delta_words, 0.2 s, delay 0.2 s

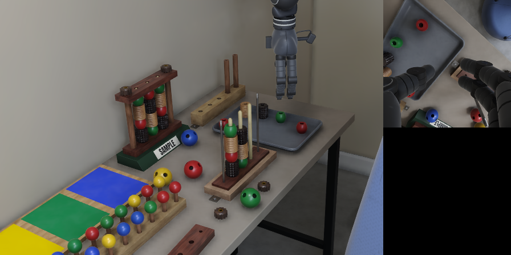R 215 651 1464, -1 100 -1, -1 -1 -100, 37, tips 0 -31 177, 15 29 178, -15 29 178. Base. Camera 840, -3 46 89, 100 7 0

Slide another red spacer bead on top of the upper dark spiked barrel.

R right 30 down 46 away 32 cw 18 open 1t500501500i500500500m500500500 B500500500
